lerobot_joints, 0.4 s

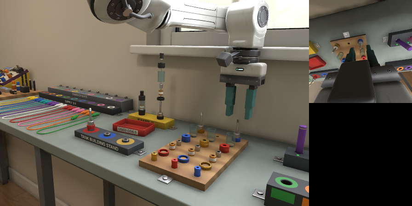R joints -54 55 75 69 -52 -90 -14, 858 137 90, 0 0 -100, 6 -100 0, 36. Torso joints 505. Base. Camera 277 -80 246, 74 63 -23, 65 -76 2
{"j1.pos": -53.9, "j2.pos": 55.0, "j3.pos": 74.8, "j4.pos": 68.6, "j5.pos": -52.2, "j6.pos": -89.7, "j7.pos": -13.8, "grip.pos": 38, "t1.pos": 504.6, "forward.pos": 0.0, "left.pos": 0.0, "turn_left.pos": 0.0}

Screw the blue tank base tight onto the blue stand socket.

{"j1.pos": -52.4, "j2.pos": 52.4, "j3.pos": 74.8, "j4.pos": 63.4, "j5.pos": -50.1, "j6.pos": -85.2, "j7.pos": -11.3, "grip.pos": 38, "t1.pos": 504.5, "forward.pos": 0.1, "left.pos": -0.2, "turn_left.pos": 0.0}
